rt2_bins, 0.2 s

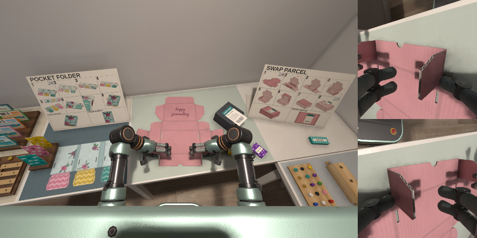R 385 -91 851, 0 58 -82, 0 82 58, 60, tips 0 -40 136, 12 36 137, -12 36 137. L 384 78 850, 0 -57 -82, 0 82 -57, 59, tips 0 39 136, 12 -37 137, -12 -36 136. Base. Head 0 56. Camera 123 0 1545, 56 0 -83, 0 -100 0

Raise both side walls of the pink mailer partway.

0 128 123 129 121 127 128 138 128 130 128 128 128 128 128 128 128 129 134 129 136 128 128 139 128 127 128 128 128 128 128 128 128 128 128 128 128 128
